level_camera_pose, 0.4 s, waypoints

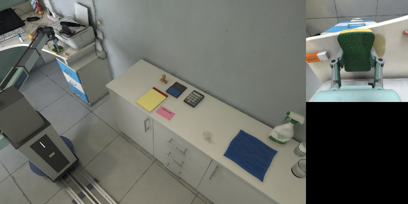R -1056 1256 1807, 0 100 0, -77 0 64, 55. Base. Camera 1648, -1 77 64, 100 1 0
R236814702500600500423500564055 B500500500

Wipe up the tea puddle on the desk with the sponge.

R228814711500600500423500564052
